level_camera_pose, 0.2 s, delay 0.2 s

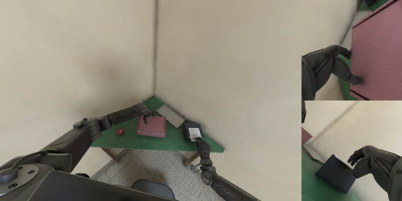R 315 692 263, 4 53 84, 2 -85 53, 18, tips 13 24 105, 20 55 105, 5 55 106, -8 33 55, -18 33 50. L -20 685 454, -24 96 15, -83 -12 -55, 70, tips 11 2 104, 19 -81 105, 5 -80 105, -8 -34 55, -18 -32 49. Base. Camera 770, 0 73 68, 100 0 0
R579673316504553584502415553018t500500500i500500500m500500500r500500500l500500500 L495671364476596515417488445070t500500500i500500500m500500500r500500500l500500500 B500500500

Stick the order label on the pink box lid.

R579673316504553584502415553000t500509500i500491500m500489500 L495665365485598516415495448041t502481500i500510501m500510499r500500497l501499497
